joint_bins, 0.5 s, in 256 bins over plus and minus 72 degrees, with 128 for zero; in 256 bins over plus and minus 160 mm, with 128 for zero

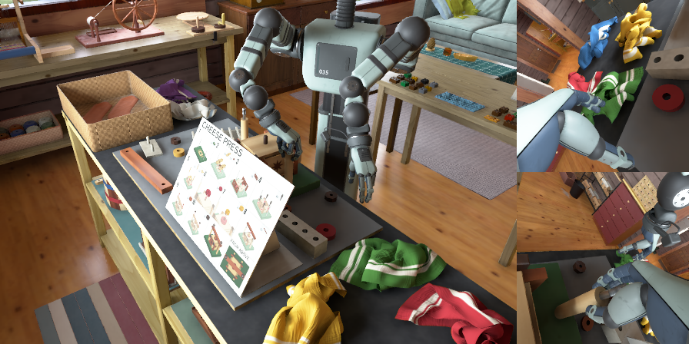R joints 122 -10 -6 72 -58 -28 -41, 539 -5 976, -4 3 -100, 6 100 3, 19, tips 11 23 104, 20 55 106, 5 54 105, -8 36 47. L joints 124 11 33 88 55 0 18, 599 219 957, -1 -1 -100, -79 -61 1, 77, tips 12 5 105, 20 -84 105, 5 -84 105, -8 -34 56. Torso joints 736. Base. Camera 1566 372 1633, -76 -35 -55, -42 91 0

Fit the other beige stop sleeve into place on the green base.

133 129 129 129 126 125 131 100 128 122 128 128 135 127 128 135 128 128 127 130 99 104 122 74 123 113 119 241 128 128 128 128 128 128 128 128 128 128 128 128 128 128 128 128
